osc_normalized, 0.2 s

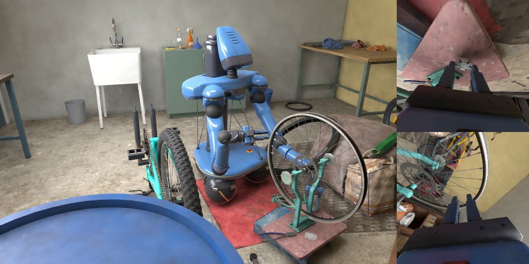R 517 -252 653, 57 82 0, -56 39 73, 20. L 691 25 152, 26 -40 -88, 84 54 1, 38. Base. Camera 1402 -1461 1270, -71 59 -38, 65 76 -2

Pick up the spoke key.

[0.000, 0.000, 0.000, 0.000, 0.000, 0.000, 0.57, -0.001, 0.000, 0.046, 0.000, 0.000, 0.000, 0.47, 0.000, 0.000, 0.000]
